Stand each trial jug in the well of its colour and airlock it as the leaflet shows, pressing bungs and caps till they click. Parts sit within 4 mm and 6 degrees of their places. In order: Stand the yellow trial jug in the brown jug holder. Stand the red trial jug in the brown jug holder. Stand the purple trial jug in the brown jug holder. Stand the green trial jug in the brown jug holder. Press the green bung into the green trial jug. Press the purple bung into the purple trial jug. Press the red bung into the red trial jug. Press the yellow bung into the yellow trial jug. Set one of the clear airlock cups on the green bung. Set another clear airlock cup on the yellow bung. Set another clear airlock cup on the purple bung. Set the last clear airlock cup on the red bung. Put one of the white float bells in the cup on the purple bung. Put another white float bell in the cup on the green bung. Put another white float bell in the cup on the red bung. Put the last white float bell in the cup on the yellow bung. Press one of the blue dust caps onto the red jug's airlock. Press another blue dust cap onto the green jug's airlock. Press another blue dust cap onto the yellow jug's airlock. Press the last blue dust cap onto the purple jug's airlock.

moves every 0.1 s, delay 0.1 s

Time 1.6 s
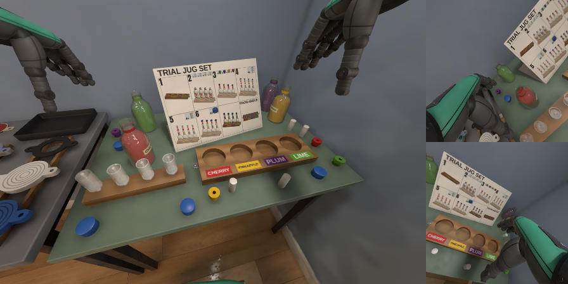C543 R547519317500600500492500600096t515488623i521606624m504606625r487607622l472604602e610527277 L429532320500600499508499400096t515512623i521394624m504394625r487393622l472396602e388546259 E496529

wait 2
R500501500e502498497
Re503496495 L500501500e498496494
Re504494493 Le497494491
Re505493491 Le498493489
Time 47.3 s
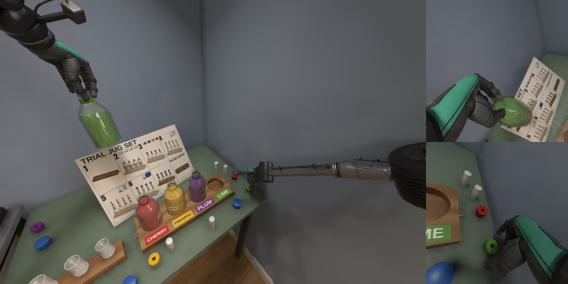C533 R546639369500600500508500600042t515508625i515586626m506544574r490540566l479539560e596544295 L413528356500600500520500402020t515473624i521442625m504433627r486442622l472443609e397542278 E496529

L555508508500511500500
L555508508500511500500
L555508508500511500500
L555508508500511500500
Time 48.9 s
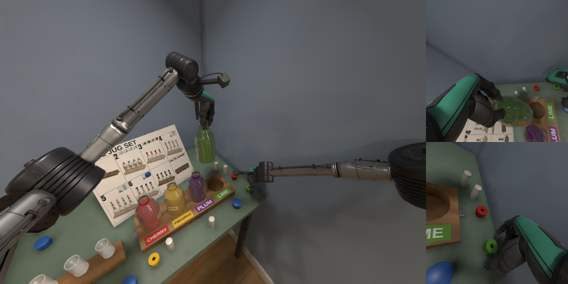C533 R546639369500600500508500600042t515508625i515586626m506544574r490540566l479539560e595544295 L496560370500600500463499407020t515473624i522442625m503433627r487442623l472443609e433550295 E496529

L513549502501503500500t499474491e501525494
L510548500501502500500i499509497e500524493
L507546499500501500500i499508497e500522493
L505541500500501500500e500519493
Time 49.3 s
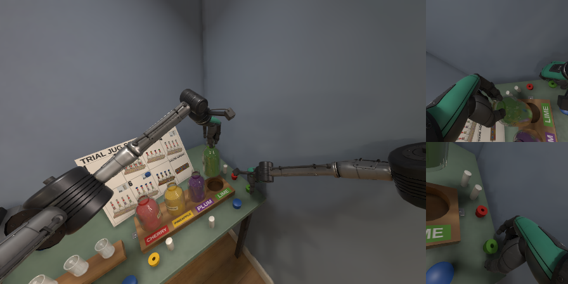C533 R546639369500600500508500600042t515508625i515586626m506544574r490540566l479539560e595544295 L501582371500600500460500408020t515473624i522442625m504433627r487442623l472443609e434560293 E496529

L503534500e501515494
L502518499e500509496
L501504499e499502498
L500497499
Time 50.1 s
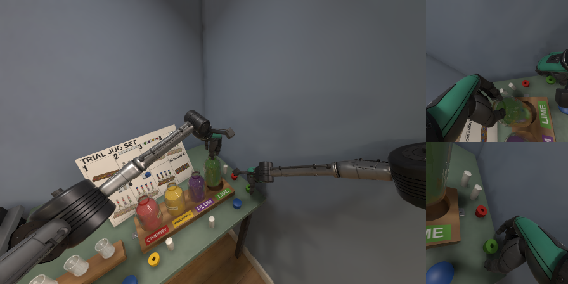C533 R546639369500600500508500600042t515508625i515586626m506544574r490540566l479539560e595544295 L503595372500600500459500409020t515473624i521442625m504433627r487442623l472443609e435566290 E496529

hold
L500496498
hold
hold
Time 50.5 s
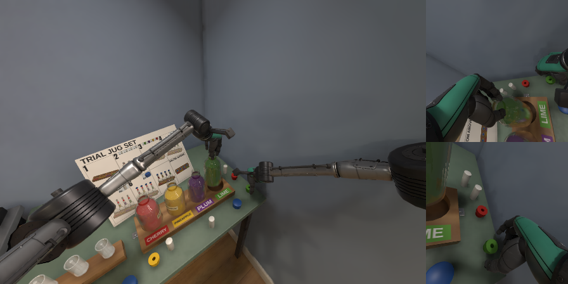C533 R546639369500600500508500600042t515508625i515586626m506544574r490540566l479539560e595544295 L503595371500600500459500409020t515473624i521442625m504433627r487442623l472443609e434566290 E496529

L500504499
L500511499
L500512499
L500505499
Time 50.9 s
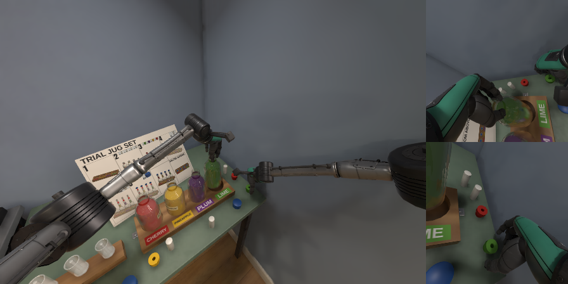C533 R546639369500600500508500600042t515508625i515586626m506544574r490540566l479539560e595544295 L503599371500600499459499409020t515473624i521442625m504433627r487442623l472443609e434568289 E496529

L500500499
hold
hold
hold
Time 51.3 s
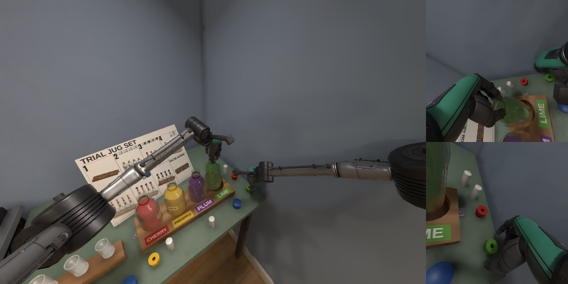C533 R546639369500600500508500600042t515508625i515586626m506544574r490540566l479539560e595544295 L503600371500600500459500409020t515473624i521442625m504433627r487442623l472443609e434569289 E496529

L501496499
L503497500t498474491m501518491r501505497
L504497500
L505497500
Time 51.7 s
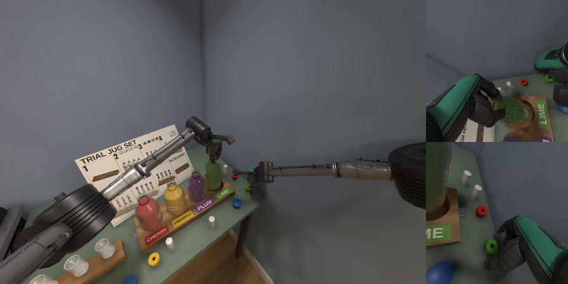C533 R546639369500600500508500600042t515508625i515586626m506544574r490540566l479539560e595544295 L503600371500600500459500409020t515473624i521442625m504434626r487442622l472443609e435569289 E496529

L505497500t498472490m501518492
L504497500
L503498500
L502500500
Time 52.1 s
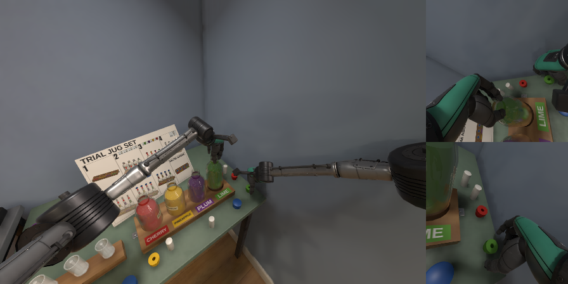C533 R546639369500600500508500600042t515508625i515586626m506544574r490540566l479539560e595544295 L505600372500600500459500409020t515474624i521442625m505434626r487442622l472443609e437568290 E496529

L501502499t498471490i499508497
L500503499
L500503499
L499505499
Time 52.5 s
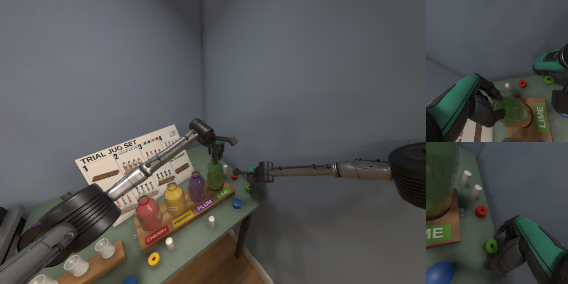C533 R546639369500600500508500600042t515508625i515586626m506544574r490540566l479539560e595544295 L506602372500600500459500409020t515474624i521443625m505434626r487442621l472443609e437569290 E496529

L499497500
hold
L500497501
hold
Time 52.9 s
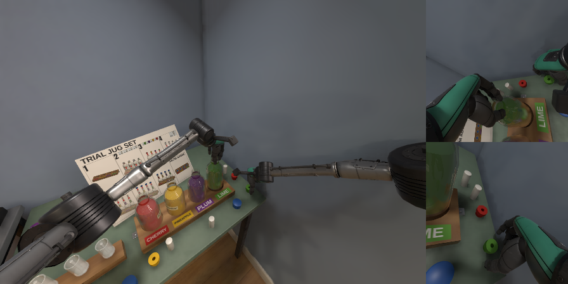C533 R546639369500600500508500600042t515508625i515586626m506544574r490540566l479539560e595544295 L506602372500600500459500409020t514474624i521443625m505434626r487442621l472443609e437569290 E496529

hold
hold
L499495499
L499494499
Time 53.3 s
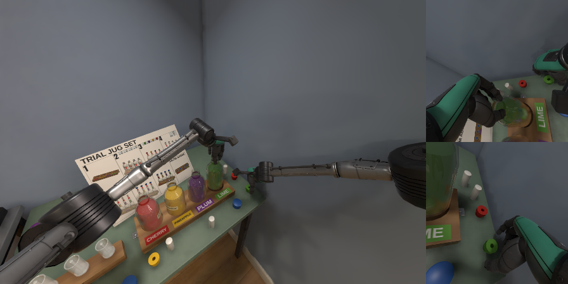C533 R546639369500600500508500600042t515508625i515586626m506544574r490540566l479539560e595544295 L506601372500600500459499409020t514474624i521443625m505434626r487442621l472443609e437569290 E496529

L500492499
L501491499
L501491499
L500492499
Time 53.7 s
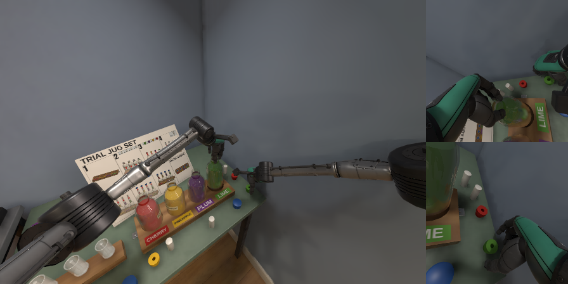C533 R546639369500600500508500600042t515508625i515586626m506544574r490540566l479539560e595544295 L506600372500600500459500409020t514474624i521443625m505434626r487442622l472443609e437568290 E496529

hold
hold
hold
hold
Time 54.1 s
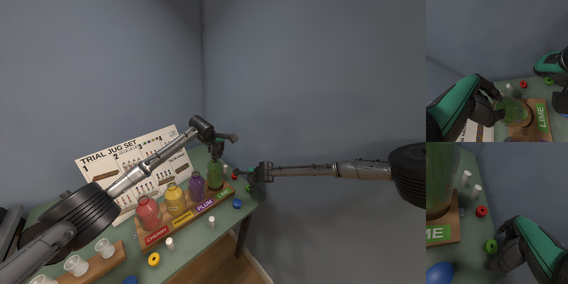C533 R546639369500600500508500600042t515508625i515586626m506544574r490540566l479539560e595544295 L506599372500600500459500409020t514474624i521443625m505434626r487442622l472443609e437568290 E496529

Lt499471489i499507497m500518491
L501497499
L501498498
L501498497t500469488i499508497m500519491
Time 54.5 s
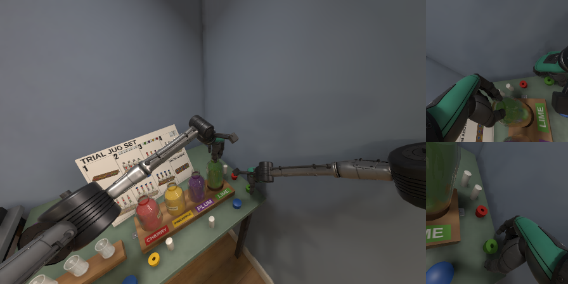C533 R546639369500600500508500600042t515508625i515586626m506544574r490540566l479539560e595544295 L506599372500600500459500409020t514474624i521442625m505434626r487442622l472443609e437568290 E496529

L501498497t500468487i499509497
L501498498t500467487i499510497m500520491
L501499498r501506498
L500500498
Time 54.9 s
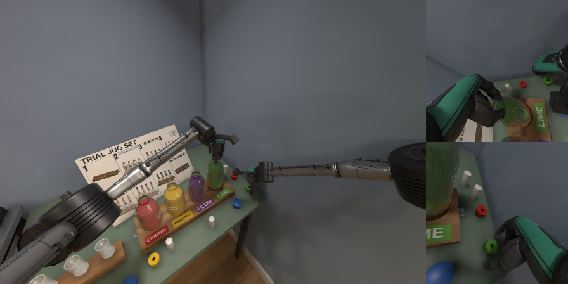C533 R546639369500600500508500600042t515508625i515586626m506544574r490540566l479539560e595544295 L506600371500600500459500409020t515473624i521442625m505434626r487442622l472443609e437568290 E496529

L500501498t500470488i499509496
L500502499t499472490i499507497m500519491
L500503499t499473490
L500503499
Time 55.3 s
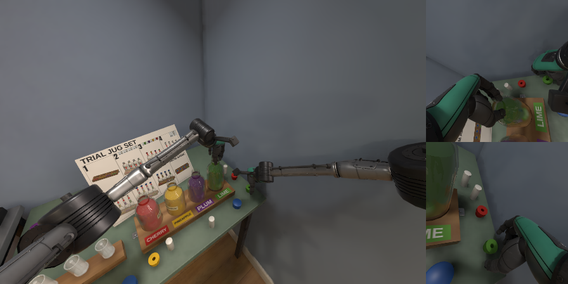C533 R546639369500600500508500600042t515508625i515586626m506544574r490540566l479539560e595544295 L506602371500600500459500409020t515473624i521442625m504434626r487442622l472443609e437569289 E496529

L500503499
L500503499t499472490
L500502499
L500502499
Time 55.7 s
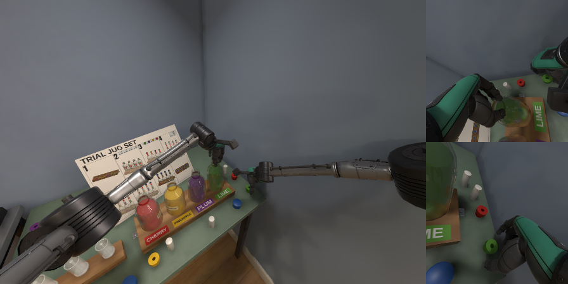C533 R546639369500600500508500600042t515508625i515586626m506544574r490540566l479539560e595544295 L506604371500600500459500409020t515473624i521442625m504434626r487442622l472443609e437570289 E496529

L500502499
L500503499
L500503499
L500502499
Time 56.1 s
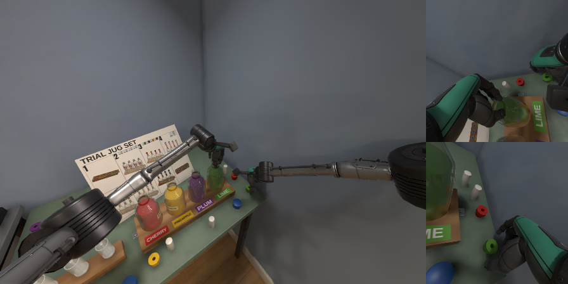C533 R546639369500600500508500600042t515508625i515586626m506544574r490540566l479539560e595544295 L506607371500600500459500409020t515473624i521442625m504434626r487443622l472443609e437571288 E496529

L500502499
L499502499
L499497500
hold
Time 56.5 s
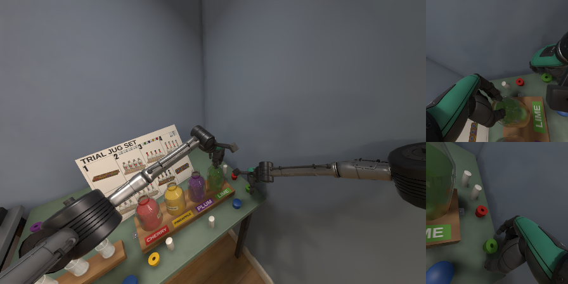C533 R546639369500600500508500600042t515508625i515586626m506544574r490540566l479539560e595544295 L506607371500600500459500409020t515473624i521442625m504434626r487443622l472443609e437572289 E496529

hold
L500497499
hold
hold
R500507501t500505500i500496500 L500500500t499485496i500504499m500510496r501503499
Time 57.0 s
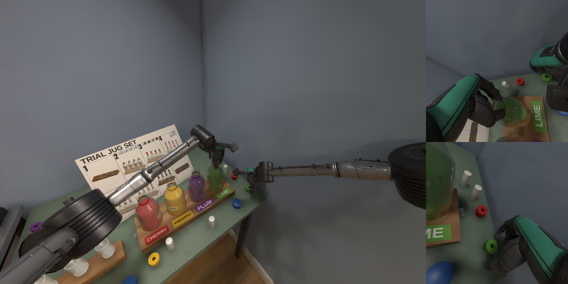C533 R546639369500600500508500600042t515508625i515586626m506544574r490540566l479539560e595544295 L506607371500600500459500409020t515473624i521442625m504434626r487443622l472443609e438571288 E496529

R499514502t500510500i500490500 L500501500t501500500i500501500m500501500r500501500
R499513501t500511500i500490500 L499501499t500501500i500499500m500499500r500499500l500499500
R499506501t500510500i500489500 Lt499501500i500498500m500499500r500498500l500498500
Rt500509500i500487500 Lt499501500i500498500m500498500r500497500l500497500
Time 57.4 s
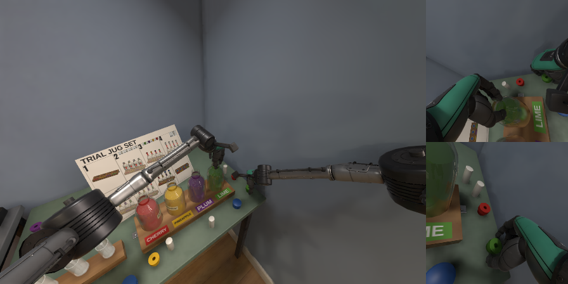C533 R546644370500600500508500600027t515518625i515576626m506544574r490540566l479539560e594546296 L506607371500600500459500409024t516475625i521440625m504432627r486442622l472442609e438571289 E496529

Rt500509500i500489500 L498499499t499502500i499497500m500498500r500497500l500496500
Rt500504500 L492489498500499500500t499507500i499488500m500493499r500491500l499489500
R500497500t501506498i501492498l500500499 L484478496500497500500t500510499i499480499m500487498r501484499l500484500
R497487502500499500500t502520494i503479493m500500497r500500497l500500497 L470473492500494500500t500513500i500475498m500483498r501482500l501480500
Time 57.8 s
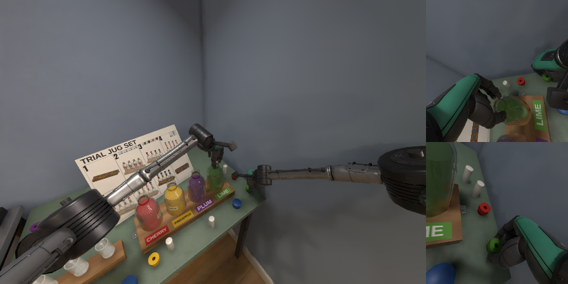C533 R546644370500600500508500600017t515523625i515568626m506544574r490540566l479539560e593547296 L504604371500600500460500408037t515480625i521430626m504426626r486434622l471433610e436571288 E496529

R493475505500498500500t503531489i505469487l501500497 L459475488500492500500t500515500i500475497m500484500r501481500l501481500
R485466512500495500500t504535487i506467485m500500497r500500497e496483504 L451484485500490500500t500513500i500486500m500489500r500483500l501485499
R478463518500492500500t504536486i506466484m500500497r500500497l501501497e489481508 L447491484500489500500i500497501m500496500
R473460519500490500500m500500497r500500497e486481509 L446496485499489500500i500504502m500499500l500495498
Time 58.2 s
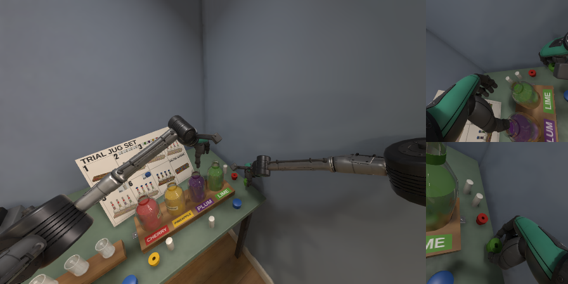C533 R540631375500600500501500600015t515525624i515566625m506544570r490540562l479540556e592540297 L484595365500600501474501403077t515498624i520404624m504407625r487409622l473409609e419572283 E496529

R471459517500490500500m500500497r500500497l500500498e487483507 L446497486499489500500
R471458513500490500500t504534487i507467485m500500497r500500497l500500498e487482506 L447497485499489500500
R471458509500490500500t503531489i506469487m500500497l500500498e488483505 L447497484499489500500
R470458505500490500500t503529490i505471488m500500497r500501498l500501498e490484503 L447497484500489500500
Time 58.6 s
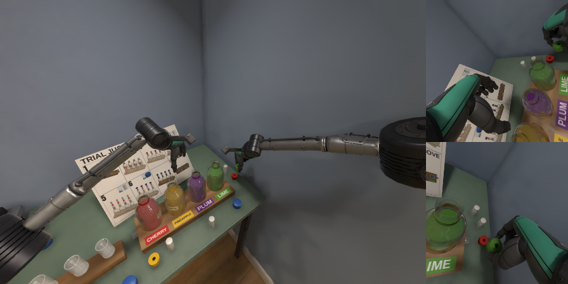C533 R527614380500600500485500599015t515525624i515566625m506544566r491540559l479540553e587533300 L461594358500600501490501400076t515499624i520408626m504407625r487408621l472406607e404573273 E496529

R470458501500490500500t503527491i505473490m500500497l500501498e490484503 L447497485500489500500
R470458497500490500500t502526492i503474490m500501498r499501498e493482500 L447497486499489500500
R469461493500489500500t504527491i500473489m500501498l500501499e493484500 L447498485499489500500
R465472487500488500500t506528490i502471488r499501499e492489501 L449497486500489500500
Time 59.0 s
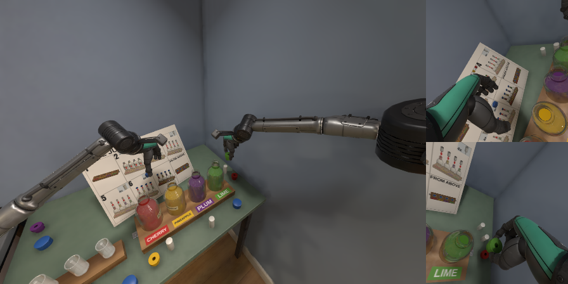C533 R516598380500600500473500596015t513525624i515566626m506544563r490541557l478541551e584527300 L441593353501600501505501400076t515499624i520408626m504407625r487408621l472406607e395572264 E496529

R463486481500488500500t506527491i505473490r500502499e490495503 L455496487500491501500
R471501482500490500500e492499503 L473498492499495501500
R483508488500494501500t507532488i499467485 L490498498499498500500
R493509494t508534487i501465484
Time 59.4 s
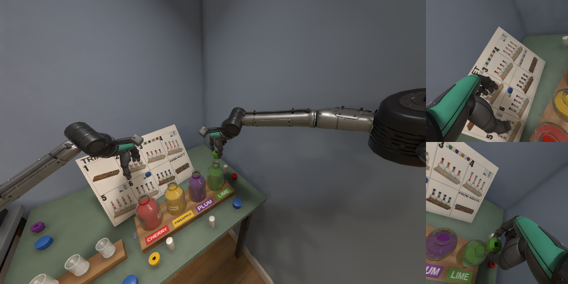C533 R503594373501600500458500591015t513525624i520566626m506545562r490543556l478542551e580524302 L426592348500600501515501401076t515499624i520408626m504407625r487408621l472406607e386568254 E496529

hold
R500500500t506533487i505467485
Rt503531489i505470488
Rt501529490i505473489
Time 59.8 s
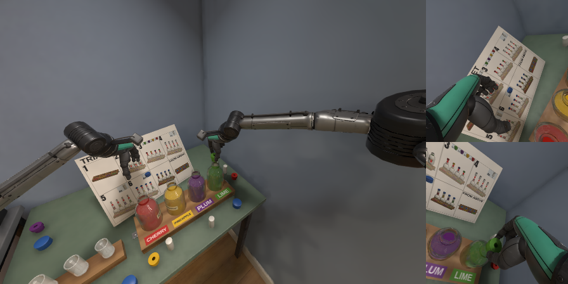C533 R502595372500600500457500590015t519525624i515565626m506545562r490543556l478542551e579525302 L426592348500600500516500401076t515499624i520408626m504407625r487408621l472406607e386568254 E496529

Rt500527491i505474490
Rt500526491i503474490 L500501500
Ri501473489 L500501501
Rt504529490i501471488
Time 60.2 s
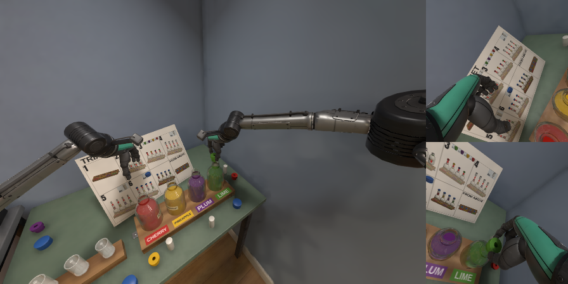C533 R502595372500600500457500590016t515525624i516566626m506545562r490543556l478542551e579525302 L426593348500600500516500401076t515499624i520408626m504407625r487408621l472406607e386568254 E496529

Rt504529490i505472489
Rt504528491
Rt506532488i497468485
R501500500501500499500t510535486i495466482
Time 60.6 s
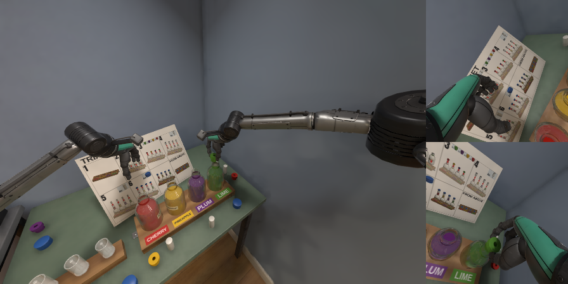C533 R502595372500600500457500590014t512526624i525565626m506545562r490543556l478542551e579525302 L426593348500600500516500401076t515499624i520408626m504407625r487408621l472406607e386568254 E496529

R502501501503500498500t512535486i497465482
R503503501505499497500t511535486i503466484
R504503500505499497500t505532488i505470487
R503504500503500498500t499529490i505474489
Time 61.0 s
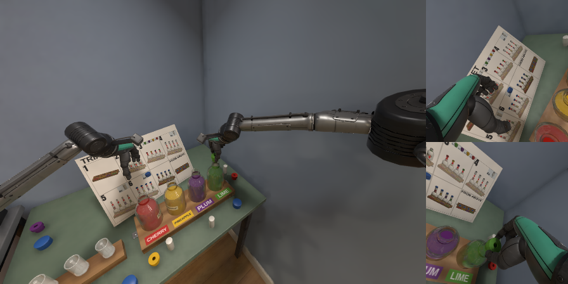C533 R503596373503600505456497590015t523525624i515565625m506545562r490543556l478542551e579525301 L426593348500600500516500401076t515499624i520408626m504407625r487408621l472406607e386568254 E496529

R501505500t496526492i504475491
R500506500t496525492
R500506500t501530489i501470487
R500506500t501528491i505473489
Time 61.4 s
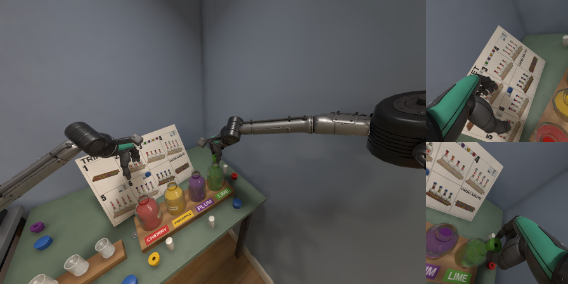C533 R503598373504600507456496590015t519525624i515566626m506545562r490543556l478542551e580525302 L426593348500600500516500401076t515499624i520408626m504407625r487408621l472406607e386568254 E496529

R501507500t501526492i505474490
R502508500500500500500t500528490i505471488
R502509500t500530489i505470487
R501509500t501533487i503466484
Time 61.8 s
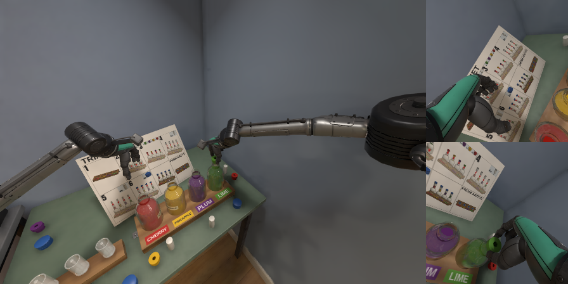C533 R504600373504600507456495590015t517525624i520566626m506545562r490543556l478542551e579526302 L426593348500600500516500401076t515499624i520408626m504407625r487408621l472406607e386568254 E496529

R500506500t504535486i502464483
R501507500i505465484
R502508500t504534487i506466485
R500500501500500500500t504532488i505468486
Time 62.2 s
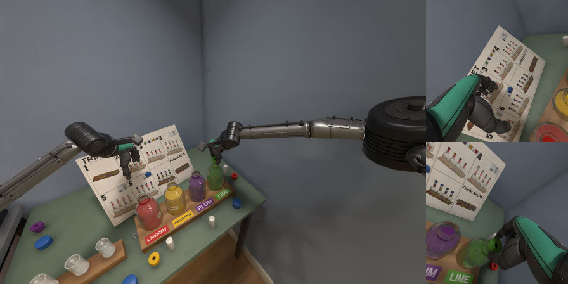C533 R503602373504600507456495590015t516526624i516566626m506545562r490543556l478542551e579528303 L426592349500600500516500401076t515499624i520408626m504407625r487408621l472406607e386568255 E496529

R501500501t504531489
R501501501
hold
hold
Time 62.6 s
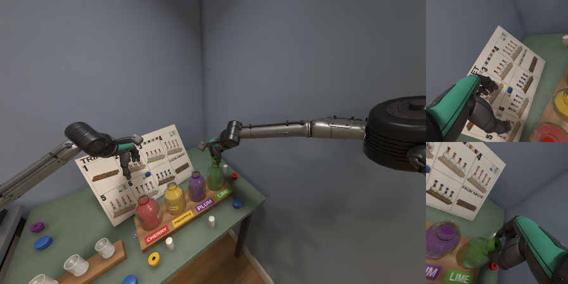C533 R503601373504600507456495590015t516525624i516566626m506545562r490543556l478542551e579528302 L426593348500600500516500401076t515499624i520408626m504407625r487408621l472406607e386568254 E496529

hold
hold
E512508
E538524
E570544
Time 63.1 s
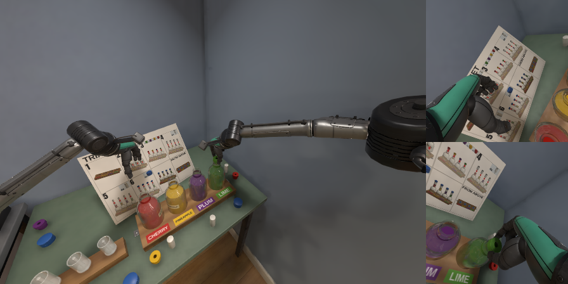C535 R510601373504600507460495592015t516525624i516566626m506545562r490543556l478542551e583527299 L432592352500600500511500401076t515499624i520408626m504407625r487408621l472406607e388567260 E498531

E594558
E598561
E579550
hold
